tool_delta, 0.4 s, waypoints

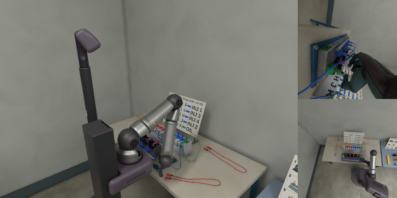R 71 790 1118, 49 40 78, -84 -4 54, 16, tips 17 25 107, 17 68 108, 6 44 74, -10 40 66, -22 39 60. Base. Camera 903, -1 32 95, 100 4 0

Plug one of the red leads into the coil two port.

R490501491500500500500t500499500i500501500m500500500r500500500l500500500 B500500500
